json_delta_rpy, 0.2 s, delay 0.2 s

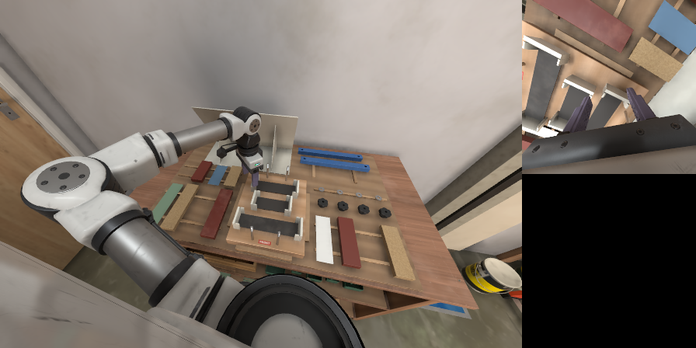R 646 202 122, -1 0 -100, 66 76 -1, 62. Base. Camera 246 26 590, 66 22 -72, 32 -95 0

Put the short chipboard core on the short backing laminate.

{"arm": {"position": {"x": 15.3, "y": 30.4, "z": -3.8}, "rotation": {"roll": -0.1, "pitch": 0.3, "yaw": 13.7}}}
